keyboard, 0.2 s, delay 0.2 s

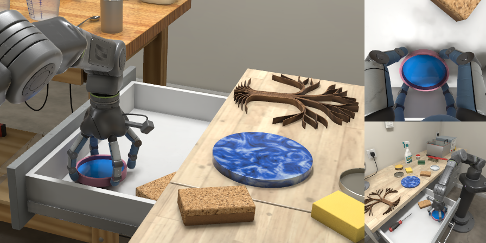R -135 656 1132, 0 100 0, -89 0 -46, 110, tips 0 -58 147, 50 -1 147, 0 68 147, -68 -1 147. Camera 1433, 2 43 90, 100 -4 0

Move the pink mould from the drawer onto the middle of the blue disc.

> d1 r4 s1 x3
